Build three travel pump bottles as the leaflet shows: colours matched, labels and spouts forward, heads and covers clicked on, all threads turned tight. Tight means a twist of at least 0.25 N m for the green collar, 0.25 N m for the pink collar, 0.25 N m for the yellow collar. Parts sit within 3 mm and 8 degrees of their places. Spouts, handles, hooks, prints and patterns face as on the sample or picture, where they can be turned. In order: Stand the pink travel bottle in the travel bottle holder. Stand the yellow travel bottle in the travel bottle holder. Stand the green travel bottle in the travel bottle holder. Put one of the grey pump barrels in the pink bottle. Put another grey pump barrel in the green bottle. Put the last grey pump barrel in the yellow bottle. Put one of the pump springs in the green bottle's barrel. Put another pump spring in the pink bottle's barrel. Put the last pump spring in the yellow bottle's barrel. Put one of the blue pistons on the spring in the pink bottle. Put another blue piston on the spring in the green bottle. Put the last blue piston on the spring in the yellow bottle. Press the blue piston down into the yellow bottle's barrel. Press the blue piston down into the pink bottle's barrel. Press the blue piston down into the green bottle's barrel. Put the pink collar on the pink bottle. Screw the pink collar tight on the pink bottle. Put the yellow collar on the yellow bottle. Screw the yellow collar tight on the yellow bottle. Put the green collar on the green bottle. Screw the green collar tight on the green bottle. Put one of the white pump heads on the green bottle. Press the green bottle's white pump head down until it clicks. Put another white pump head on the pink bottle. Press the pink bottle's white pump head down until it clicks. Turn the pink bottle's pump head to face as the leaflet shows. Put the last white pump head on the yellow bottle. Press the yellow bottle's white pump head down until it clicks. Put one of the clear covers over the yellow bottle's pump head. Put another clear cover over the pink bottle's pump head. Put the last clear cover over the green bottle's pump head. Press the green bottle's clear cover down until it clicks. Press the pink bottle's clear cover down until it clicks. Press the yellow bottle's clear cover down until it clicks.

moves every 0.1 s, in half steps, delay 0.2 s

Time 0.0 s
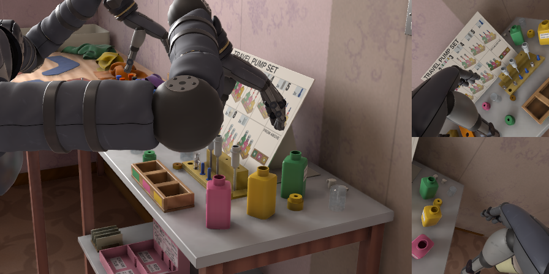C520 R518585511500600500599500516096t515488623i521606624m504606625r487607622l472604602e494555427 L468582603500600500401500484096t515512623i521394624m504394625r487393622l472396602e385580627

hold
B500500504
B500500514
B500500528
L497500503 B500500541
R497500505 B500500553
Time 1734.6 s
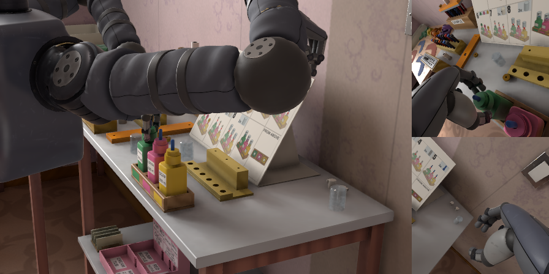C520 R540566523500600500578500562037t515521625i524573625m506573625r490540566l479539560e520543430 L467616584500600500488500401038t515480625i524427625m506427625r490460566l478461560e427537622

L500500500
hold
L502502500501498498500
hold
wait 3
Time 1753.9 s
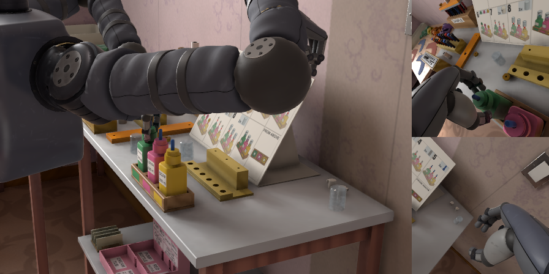C520 R540566523500600500578500562037t515521625i524573625m506573625r490540566l479539560e520543430 L467616584500600500489500401038t515480625i524427625m506427625r490460566l478461560e428538622

hold
hold
L500498500500502500500
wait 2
L500500502
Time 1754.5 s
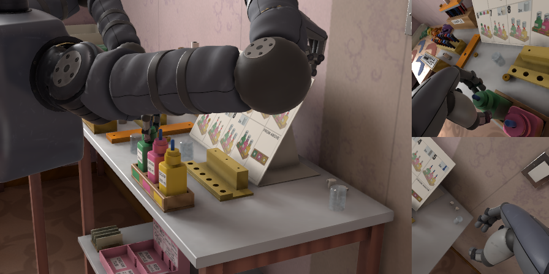C520 R540566523500600500578500562037t515521625i524573625m506573625r490540566l479539560e520543430 L467616584500600500488500401038t515480625i524427625m506427625r490460566l478461560e428538622

hold
L500500500
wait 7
L500502500500498500500
L498502500
hold
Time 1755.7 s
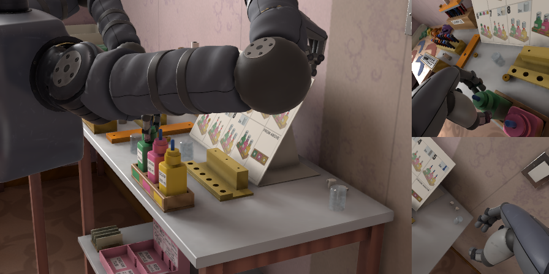C520 R540566523500600500578500562037t515521625i524573625m506573625r490540566l479539560e520543430 L467616584500600500488500401038t515480625i524427625m506427625r490460566l478461560e428538622

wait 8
L500500502
L500498502
hold
L500498500500502500500
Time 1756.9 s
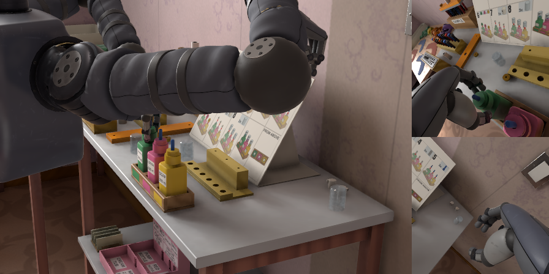C520 R540566523500600500578500562037t515521625i524573625m506573625r490540566l479539560e520543430 L467616584500600500489500401038t515480625i524427625m506427625r490460566l478461560e428538622

hold
hold
hold
hold
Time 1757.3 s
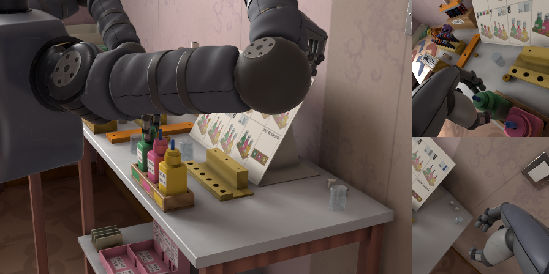C520 R540566523500600500578500562037t515521625i524573625m506573625r490540566l479539560e520543430 L467616584500600500488500401038t515480625i524427625m506427625r490460566l478461560e427538622

L500502498
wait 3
L500500500498498500500
hold
hold
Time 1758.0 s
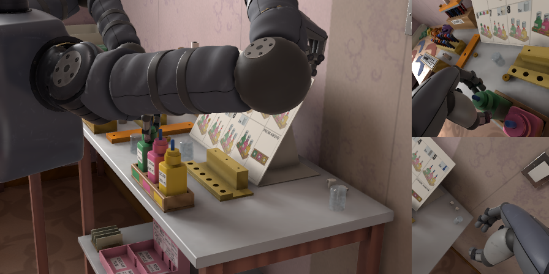C520 R540566523500600500578500562037t515521625i524573625m506573625r490540566l479539560e520543430 L467616584500600500488500401038t515480625i524427625m506427625r490460566l478461560e428538622

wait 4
L498500500502500500500
hold
L500498500
hold
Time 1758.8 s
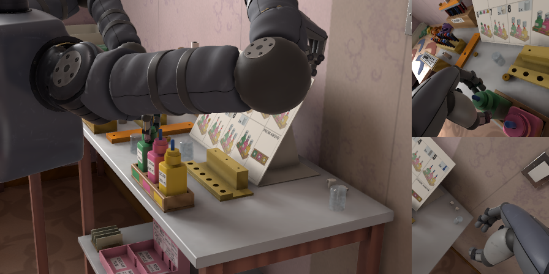C520 R540566523500600500578500562037t515521625i524573625m506573625r490540566l479539560e520543430 L467616584500600500489500401038t515480625i524427625m506427625r490460566l478461560e428538622

hold
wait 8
L498502500500502500500
hold
hold
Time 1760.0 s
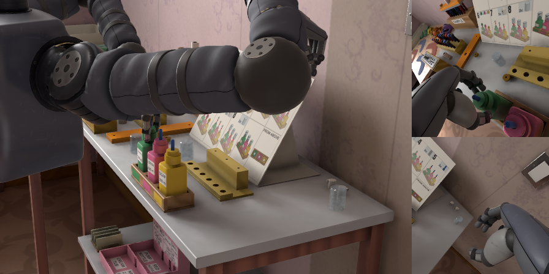C520 R540566523500600500578500562037t515521625i524573625m506573625r490540566l479539560e520543430 L467616584500600500489500401038t515480625i524427625m506427625r490460566l478461560e428538622

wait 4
L501498498500498500500
hold
hold
hold
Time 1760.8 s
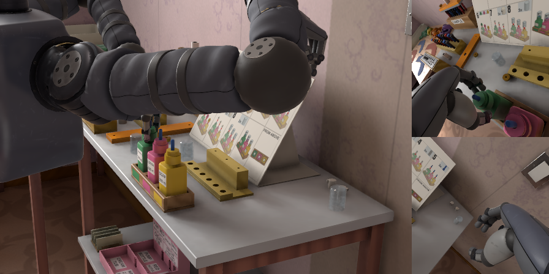C520 R540566523500600500578500562037t515521625i524573625m506573625r490540566l479539560e520543430 L467616584500600500489500401038t515480625i524427625m506427625r490460566l478461560e428538622

hold
hold
L499500502
L499500502500502500500
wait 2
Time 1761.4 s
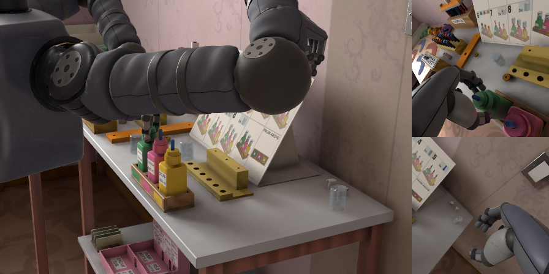C520 R540566523500600500578500562037t515521625i524573625m506573625r490540566l479539560e520543430 L467616584500600500489500401038t515480625i524427625m506427625r490460566l478461560e428538622

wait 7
L500500500500498500500
hold
hold
L500500500
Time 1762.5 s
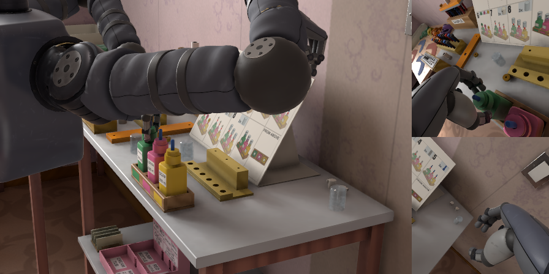C520 R540566523500600500578500562037t515521625i524573625m506573625r490540566l479539560e520543430 L467616584500600500489500401038t515480625i524427625m506427625r490460566l478461560e428538622

hold
hold
hold
hold
L500500500
hold
hold
L500500498
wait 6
L499500502500502498500
hold
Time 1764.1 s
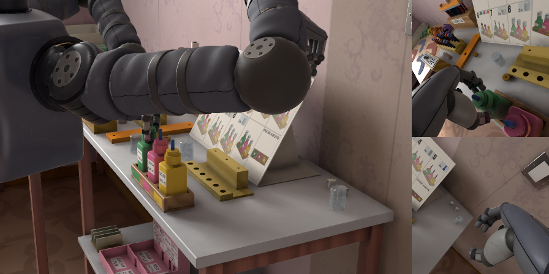C520 R540566523500600500578500562037t515521625i524573625m506573625r490540566l479539560e520543430 L467616584500600500489500401038t515480625i524427625m506427625r490460566l478461560e428538622

hold
hold
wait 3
L500498500500498502500
hold
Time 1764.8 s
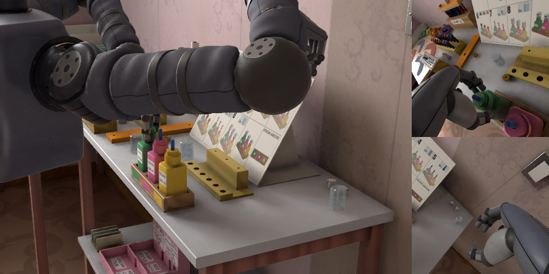C520 R540566523500600500578500562037t515521625i524573625m506573625r490540566l479539560e520543430 L467616584501600500488500401038t515480625i524427625m506427625r490460566l478461560e427538622

hold
hold
L500500500
hold
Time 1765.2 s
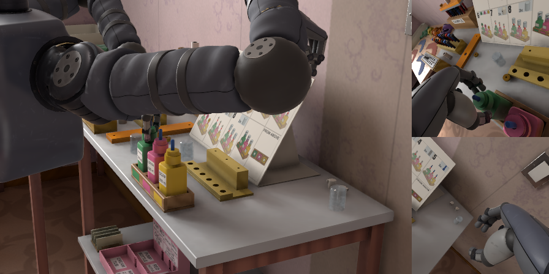C520 R540566523500600500578500562037t515521625i524573625m506573625r490540566l479539560e520543430 L467616584500600500489500401038t515480625i524427625m506427625r490460566l478461560e428538622

hold
L500500498
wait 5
L500502500500502500500
hold
hold
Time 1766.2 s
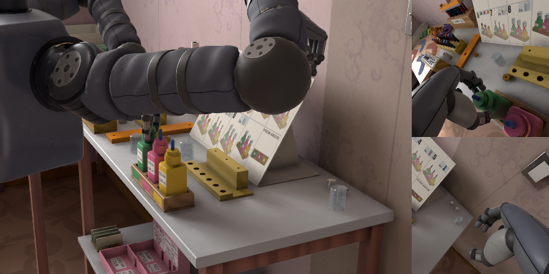C520 R540566523500600500578500562037t515521625i524573625m506573625r490540566l479539560e520543430 L467616584500600500489500401038t515480625i524427625m506427625r490460566l478461560e428538622

hold
hold
hold
L499498502
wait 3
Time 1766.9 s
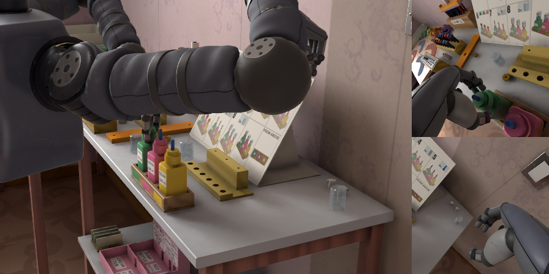C520 R540566523500600500578500562037t515521625i524573625m506573625r490540566l479539560e520543430 L467616584500600500488500401038t515480625i524427625m506427625r490460566l478461560e428538622

hold
hold
L500500500500498498500
hold
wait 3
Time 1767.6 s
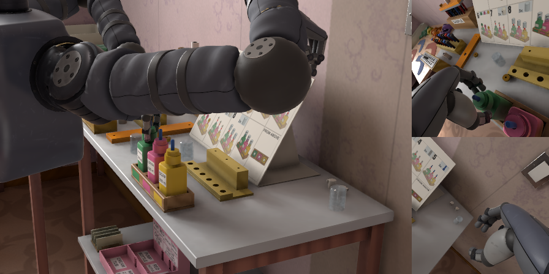C520 R540566523500600500578500562037t515521625i524573625m506573625r490540566l479539560e520543430 L467616584501600500489500401038t515480625i524427625m506427625r490460566l478461560e427538622

hold
L500500498500500502500
hold
hold
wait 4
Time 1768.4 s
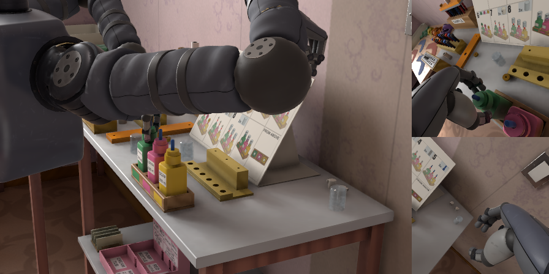C520 R540566523500600500578500562037t515521625i524573625m506573625r490540566l479539560e520543430 L467616584500600500489500401038t515480625i524427625m506427625r490460566l478461560e428538622

L499500502
hold
hold
hold
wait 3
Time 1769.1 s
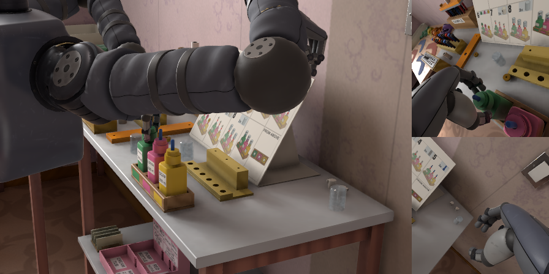C520 R540566523500600500578500562037t515521625i524573625m506573625r490540566l479539560e520543430 L467616584500600500489500401038t515480625i524427625m506427625r490460566l478461560e428538622

L501500498500502498500
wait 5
L499498502500498502500
hold
hold
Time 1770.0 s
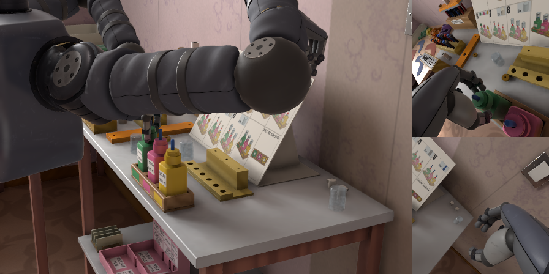C520 R540566523500600500578500562037t515521625i524573625m506573625r490540566l479539560e520543430 L467616584501600500488500401038t515480625i524427625m506427625r490460566l478461560e428538622

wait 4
L500502500
hold
hold
hold
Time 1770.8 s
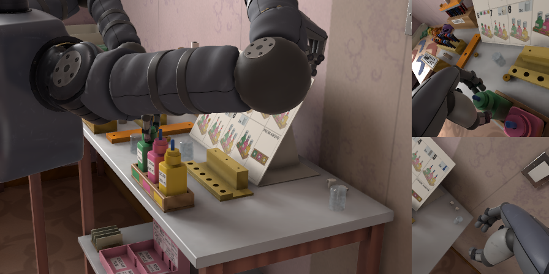C520 R540566523500600500578500562037t515521625i524573625m506573625r490540566l479539560e520543430 L467616584500600500489500401038t515480625i524427625m506427625r490460566l478461560e428538622

hold
hold
L500500498
hold
L500498498500502500500
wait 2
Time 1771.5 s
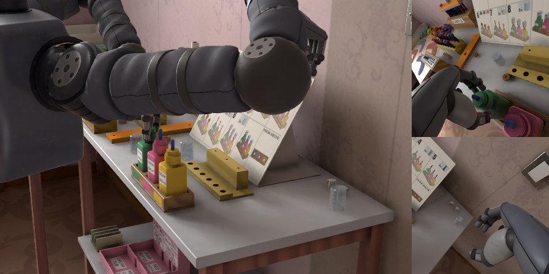C520 R540566523500600500578500562037t515521625i524573625m506573625r490540566l479539560e520543430 L467616584500600500488500401038t515480625i524427625m506427625r490460566l478461560e428538622

hold
hold
hold
L499500502500498500500
L499502502
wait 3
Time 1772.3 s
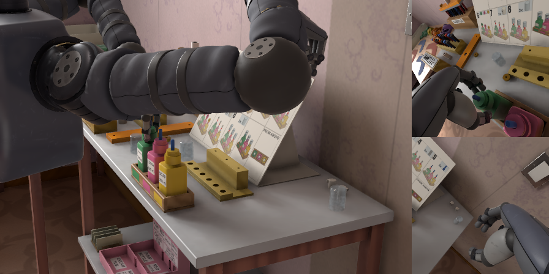C520 R540566523500600500578500562037t515521625i524573625m506573625r490540566l479539560e520543430 L467616584500600500489500401038t515480625i524427625m506427625r490460566l478461560e428538622

hold
hold
L500498500
L500498500500500498500
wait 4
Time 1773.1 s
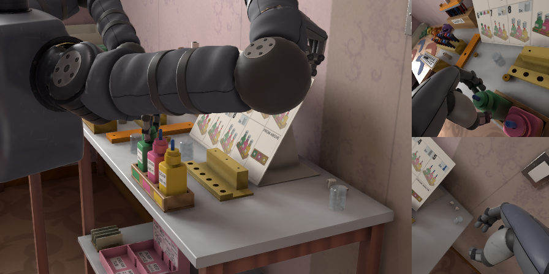C520 R540566523500600500578500562037t515521625i524573625m506573625r490540566l479539560e520543430 L467616584501600500489500401038t515480625i524427625m506427625r490460566l478461560e427538622

hold
L500500500500500502500
hold
hold
L500500500
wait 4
L500500500
hold
hold
L500500500498502500500
Le498492499
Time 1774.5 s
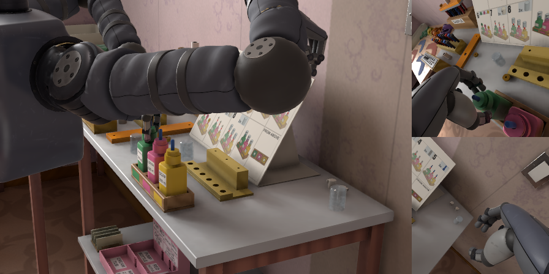C520 R540566523500600500578500562037t515521625i524573625m506573625r490540566l479539560e520543430 L467616584500600500489500401038t515480625i524427625m506427625r490460566l478461560e428538622

L500500500500500500500
hold
hold
hold
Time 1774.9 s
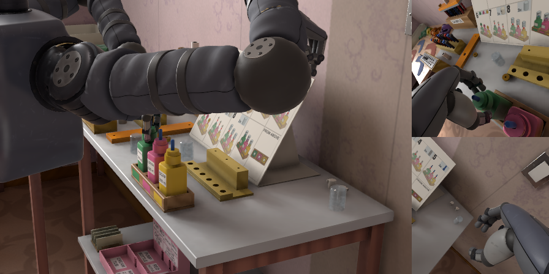C520 R540566523500600500578500562037t515521625i524573625m506573625r490540566l479539560e520543430 L467616584500600500488500401038t515480625i524427625m506427625r490460566l478461560e427537622

hold
hold
L498498499501500498500
hold
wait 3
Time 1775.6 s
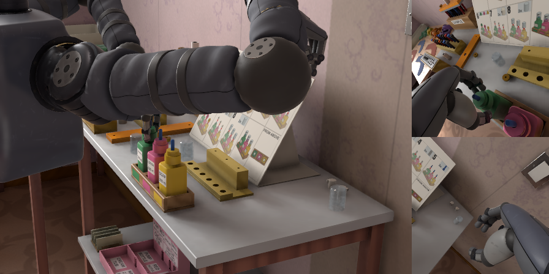C520 R540566523500600500578500562037t515521625i524573625m506573625r490540566l479539560e520543430 L467616584501600500488500401038t515480625i524427625m506427625r490460566l478461560e428537622

hold
L500502502
L500502502500498502500
hold
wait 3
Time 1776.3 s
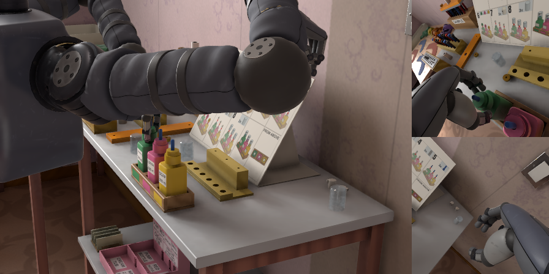C520 R540566523500600500578500562037t515521625i524573625m506573625r490540566l479539560e520543430 L467616584500600500489500401038t515480625i524427625m506427625r490460566l478461560e428537622

L500498500498502500500
hold
hold
L498500499
hold
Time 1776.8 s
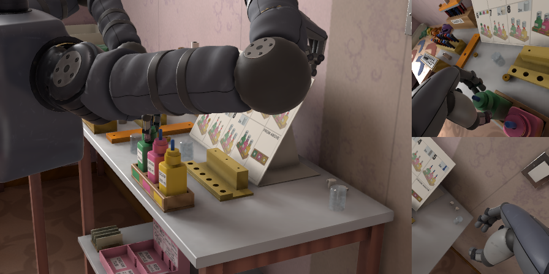C520 R540566523500600500578500562037t515521625i524573625m506573625r490540566l479539560e520543430 L467616584500600500488500401038t515480625i524427625m506427625r490460566l478461560e427537622

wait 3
L500500500500500498500
L500500500501500498500
hold
hold
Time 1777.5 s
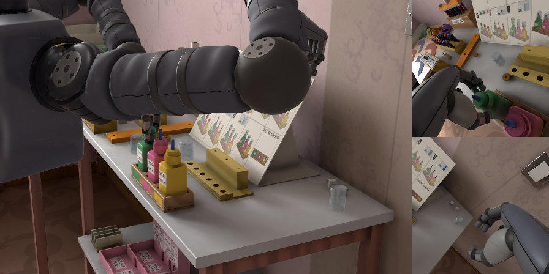C520 R540566523500600500578500562037t515521625i524573625m506573625r490540566l479539560e520543430 L467616584500600500488500401038t515480625i524427625m506427625r490460566l478461560e427537622

hold
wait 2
L500500502500498500500
hold
hold
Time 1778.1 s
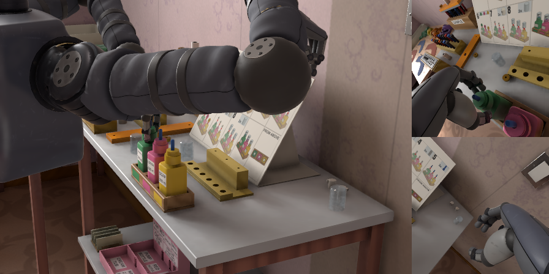C520 R540566523500600500578500562037t515521625i524573625m506573625r490540566l479539560e520543430 L467616584501600500488500401038t515480625i524427625m506427625r490460566l478461560e428537622

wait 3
L500500498499500502500
L500500498499502502500
hold
hold
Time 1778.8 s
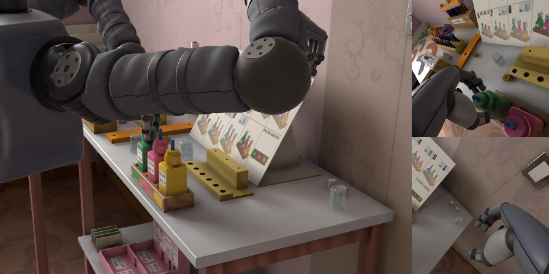C520 R540566523500600500578500562037t515521625i524573625m506573625r490540566l479539560e520543430 L467616584500600500489500401038t515480625i524427625m506427625r490460566l478461560e428537622

hold
hold
hold
L498500500
L498500500502500500500
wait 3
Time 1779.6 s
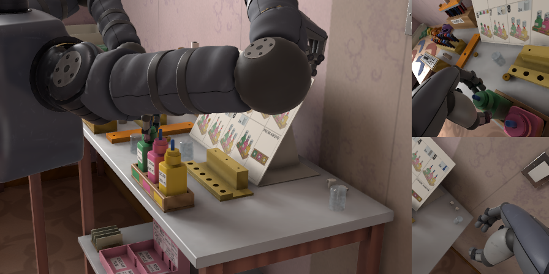C520 R540566523500600500578500562037t515521625i524573625m506573625r490540566l479539560e520543430 L467616584500600500488500401038t515480625i524427625m506427625r490460566l478461560e428537622

hold
L500500500500498498500
hold
hold
hold
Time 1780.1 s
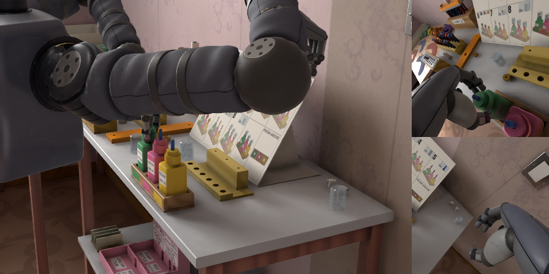C520 R540566523500600500578500562037t515521625i524573625m506573625r490540566l479539560e520543430 L467616584500600500489500401038t515480625i524427625m506427625r490460566l478461560e428537622

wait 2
L502500500
L502500500498502500500
hold
L498500500500500500500
hold
L500500500
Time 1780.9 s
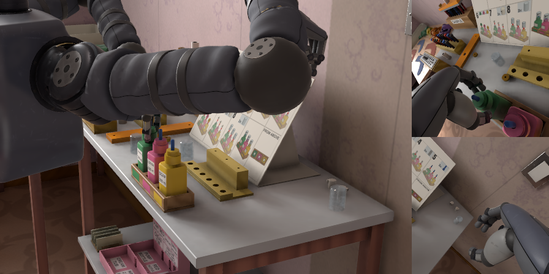C520 R540566523500600500578500562037t515521625i524573625m506573625r490540566l479539560e520543430 L467616584500600499488500401038t515480625i524427625m506427625r490460566l478461560e427537622

hold
hold
L498498500
hold
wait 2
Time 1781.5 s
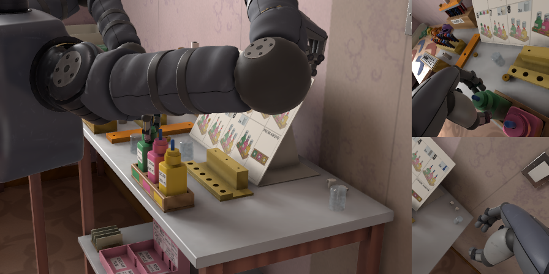C520 R540566523500600500578500562037t515521625i524573625m506573625r490540566l479539560e520543430 L467616584500600500488500401038t515480625i524427625m506427625r490460566l478461560e428537622

hold
hold
L500500500502500501500
hold
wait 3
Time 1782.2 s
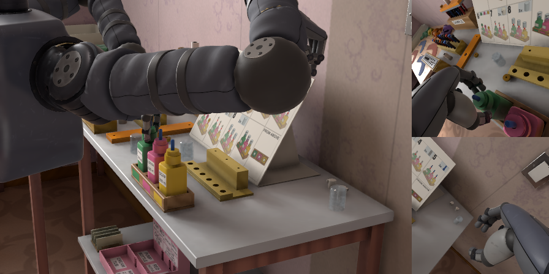C520 R540566523500600500578500562037t515521625i524573625m506573625r490540566l479539560e520543430 L467616584500600501488501401038t515480625i524427625m506427625r490460566l478461560e428537622

hold
hold
L498502500498500499500
hold
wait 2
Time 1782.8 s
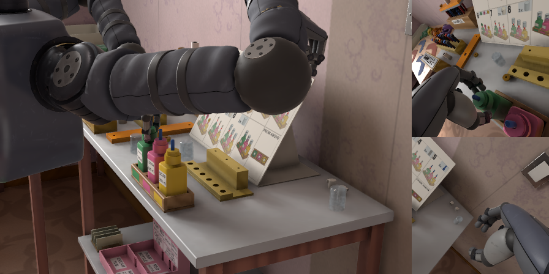C520 R541566522500600500578500562037t515521625i524573625m506573625r490540566l479539560e520543430 L467616584500600500488500401038t515480625i524427625m506427625r490460566l478461560e428537622

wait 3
L500498500
L502498500
hold
hold
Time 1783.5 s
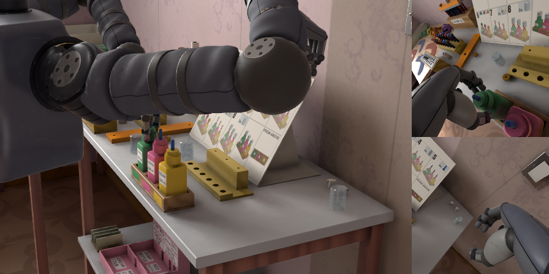C520 R540566523500600500578500562037t515521625i524573625m506573625r490540566l479539560e520543430 L467616584500600500488500401038t515480625i524427625m506427625r490460566l478461560e427537622

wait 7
L498500500
hold
L498500500500500502500
hold
hold
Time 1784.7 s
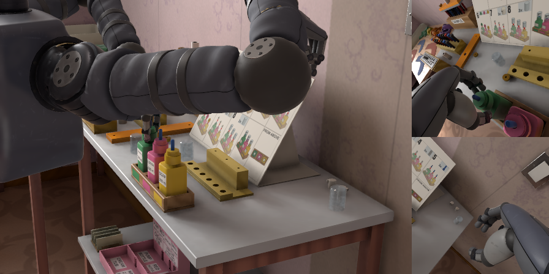C520 R540566523500600500578500562037t515521625i524573625m506573625r490540566l479539560e520543430 L467616584500600500488500401038t515480625i524427625m506427625r490460566l478461560e428537622

L500500500
hold
hold
L500500500500500498500
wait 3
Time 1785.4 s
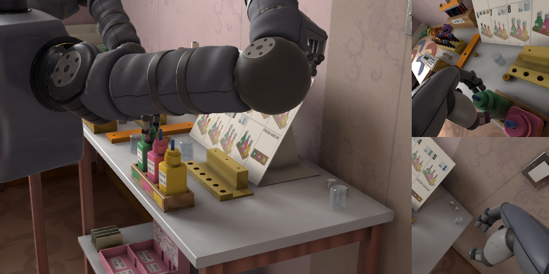C520 R540566523500600500578500562037t515521625i524573625m506573625r490540566l479539560e520543430 L467616584500600500488500401038t515480625i524427625m506427625r490460566l478461560e428537622

hold
hold
L502500500
hold
L500500500
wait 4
L498500500502498500500
hold
L500498500500500500500
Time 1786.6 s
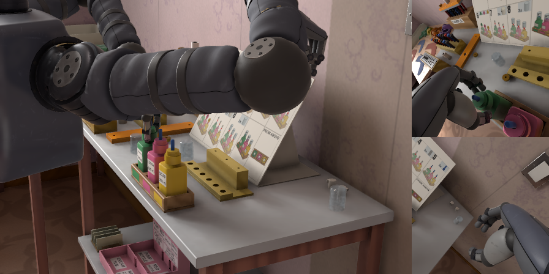C520 R540566523500600500578500562037t515521625i524573625m506573625r490540566l479539560e520543430 L467616584500600500488500401038t515480625i524427625m506427625r490460566l478461560e428537622

L500498500
hold
hold
hold
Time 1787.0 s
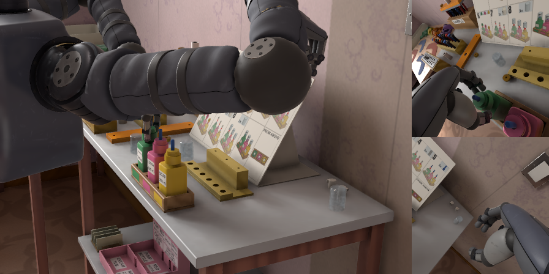C520 R540566523500600500578500562037t515521625i524573625m506573625r490540566l479539560e520543430 L467616584500600500489500401038t515480625i524427625m506427625r490460566l478461560e428537622

hold
hold
L498502499
hold
L500500500
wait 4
L500500500498502500500
hold
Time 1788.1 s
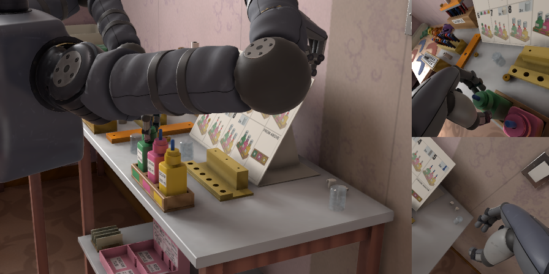C520 R540566523500600500578500562037t515521625i524573625m506573625r490540566l479539560e520543430 L467616584500600500489500401038t515480625i524427625m506427625r490460566l478461560e428537622

hold
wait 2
L500500500500500502500
hold
hold
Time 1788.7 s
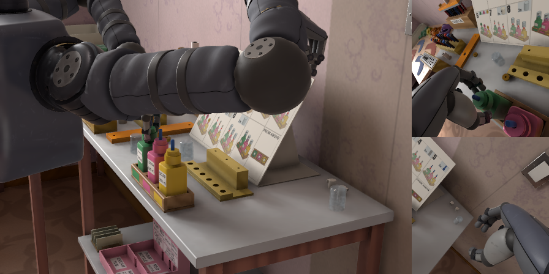C520 R540566523500600500578500562037t515521625i524573625m506573625r490540566l479539560e520543430 L467616584500600499488499401038t515480625i524427625m506427625r490460566l478461560e427538622

hold
hold
L500498500502500500500
hold
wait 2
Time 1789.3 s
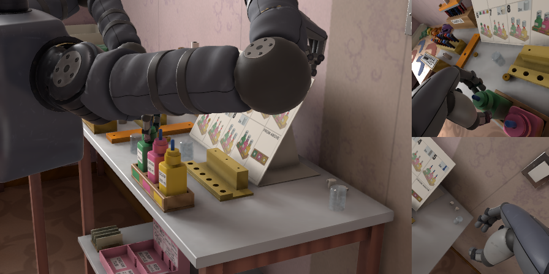C520 R540566523500600500578500562037t515521625i524573625m506573625r490540566l479539560e520543430 L467616584499600500488500401038t515480625i524427625m506427625r490460566l478461560e428537622

hold
hold
L499500502500498498500
hold
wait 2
